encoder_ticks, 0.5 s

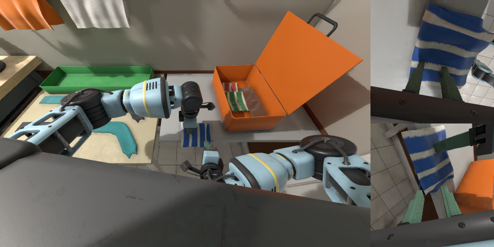R joints 88 20 -114 131 -5 -106 19, 384 -44 813, 82 9 -56, 56 4 83, 33. L joints 94 18 -84 93 68 -90 -6, 478 39 799, 0 -1 -100, -99 -17 0, 30. Torso joints 409. Base. Head 9 57. Camera 181 11 1301, 53 9 -84, 16 -99 0
3052,2272,748,3537,1995,844,2262,33,3113,2254,1098,3106,2826,1025,1974,30,409,0,0,2048,2152,2699

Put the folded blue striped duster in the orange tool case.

2972,2197,679,3435,1791,795,2248,58,3114,2254,1099,3107,2826,1024,1975,30,408,0,0,2048,2152,2698
